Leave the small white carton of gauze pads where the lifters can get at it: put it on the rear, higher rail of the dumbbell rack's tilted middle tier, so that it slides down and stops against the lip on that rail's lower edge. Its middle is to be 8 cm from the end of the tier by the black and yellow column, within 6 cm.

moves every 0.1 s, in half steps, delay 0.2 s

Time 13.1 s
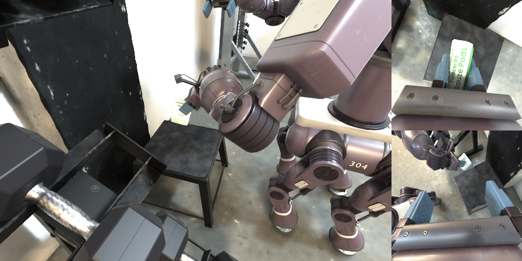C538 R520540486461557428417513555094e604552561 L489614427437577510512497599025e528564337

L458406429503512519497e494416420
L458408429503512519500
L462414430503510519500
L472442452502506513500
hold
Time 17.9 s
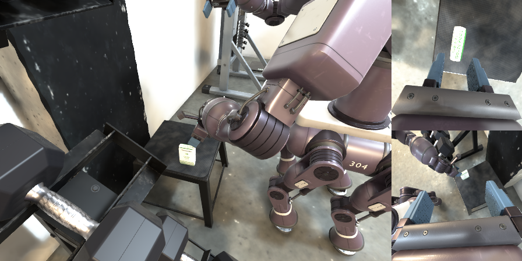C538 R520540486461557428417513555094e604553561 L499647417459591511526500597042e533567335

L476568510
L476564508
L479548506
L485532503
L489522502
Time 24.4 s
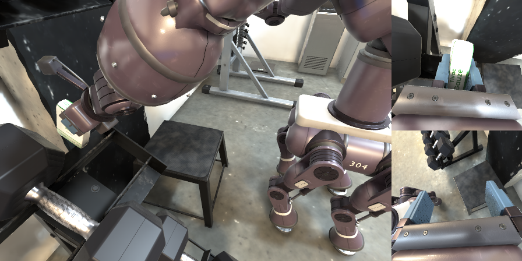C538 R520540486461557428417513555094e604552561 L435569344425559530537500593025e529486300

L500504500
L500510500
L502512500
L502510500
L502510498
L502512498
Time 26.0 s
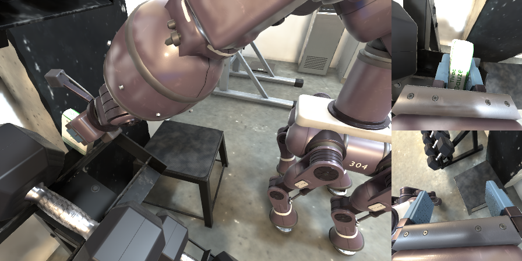C538 R520540486461557428417513555094e604553561 L436575344425559530537500593025e529491299

hold
hold
hold
hold
hold
L500500500500500500534
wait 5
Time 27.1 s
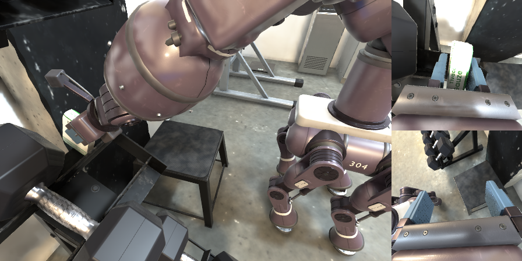C538 R520540486461557428417513555094e604552561 L436575343425559530537500593034e530491299

hold
L509494496
L522484492
L533476486
L539472485
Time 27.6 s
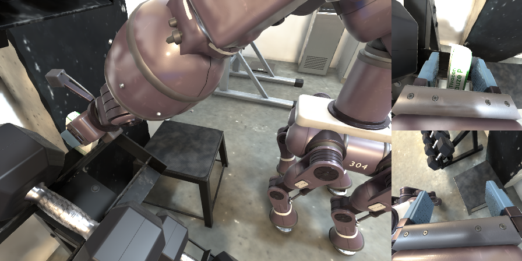C538 R520540486461557428417513555094e604553561 L437574343425559530537500593059e530491299

L541474485e485404536
Re502498502 L558474482e473380558
L582472474e477378569
L590478464e495406550
L579484466e504434533
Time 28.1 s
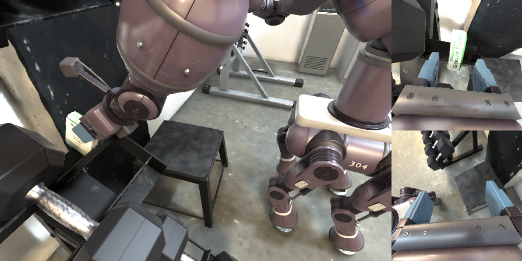C538 R520540486461557428417513555094e604552561 L449568339425559530537500593059e529472304

L560494474500500500500
L544500480
L526500489
hold
hold
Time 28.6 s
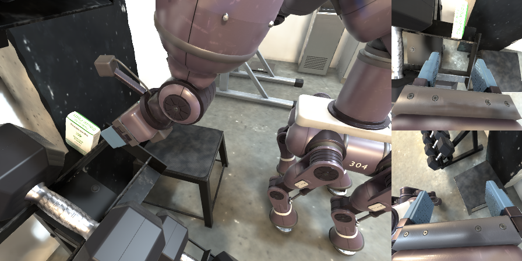C538 R520540486461557428417513555094e604552561 L465565332425559530537500593059e528456313

hold
L500500500
hold
hold
hold
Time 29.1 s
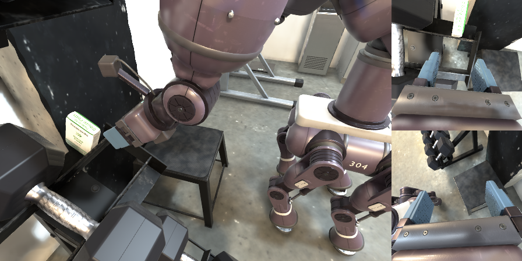C538 R520540486461557428417513555094e604552561 L466565332425559530537500593059e528455313

hold
hold
hold
hold
hold
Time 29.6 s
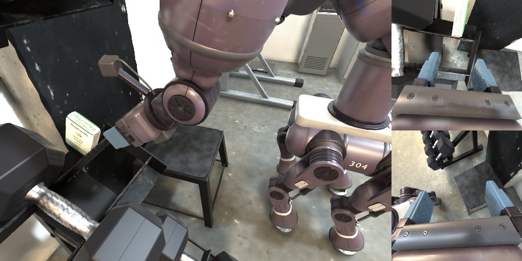C538 R520540486461557428417513555094e604552561 L466565332425559530537500593059e528455313

done
